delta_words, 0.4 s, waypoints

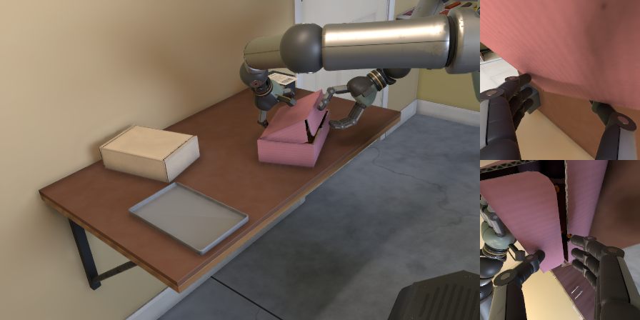R 210 589 1260, -84 52 -18, 55 81 -22, 42, tips 0 -34 145, 23 26 146, 0 26 147, -23 27 147. L 63 605 1351, 27 76 59, -58 61 -54, 90, tips 0 55 145, 23 -53 147, 0 -53 147, -23 -53 147. Base. Camera 695, -4 49 87, 100 8 0

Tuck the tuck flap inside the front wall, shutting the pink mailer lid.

R left 7 up 3 away 4 tipright 1 open 7t500494500i500500500m500500499r500500500 L right 4 down 2 near 1 tipnear 1 ccw 1 tipright 1 close 3t500497501i500501500m500500500r500500500 B500500500
